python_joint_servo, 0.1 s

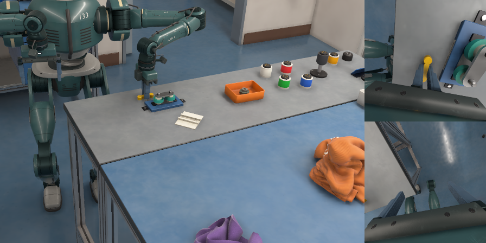R joints 112 38 -90 109 -69 97 -108, 397 -128 163, 0 0 -100, 0 -100 0, 110. L joints 108 72 -112 134 90 -83 -19, 324 269 15, 0 0 -100, 98 18 0, 11. Torso joints 258. Base. Camera 1921 -154 954, -79 29 -54, 30 95 7
right.servo_j([1.957, 0.665, -1.579, 1.903, -1.207, 1.687, -1.883])
right.gripper.move(0.110)
left.servo_j([1.881, 1.263, -1.952, 2.336, 1.576, -1.442, -0.331])
left.gripper.move(0.011)
torso.move(0.258)
base.move(0.000, 0.000, 0.000)

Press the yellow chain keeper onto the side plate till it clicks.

left.servo_j([1.893, 1.265, -1.941, 2.337, 1.594, -1.456, -0.332])
left.gripper.move(0.000)
